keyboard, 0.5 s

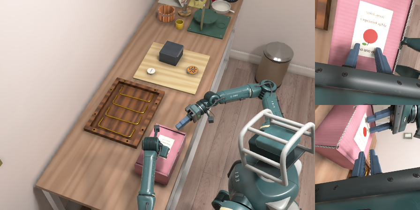R 103 1298 932, -77 34 -55, -18 -93 -33, 12. L 10 1331 813, 16 91 39, 93 0 -38, 35. Base. Camera 1436, 0 77 63, 100 0 0

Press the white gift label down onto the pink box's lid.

R> d28 r26 w68 z48 L> d13 r3 w32
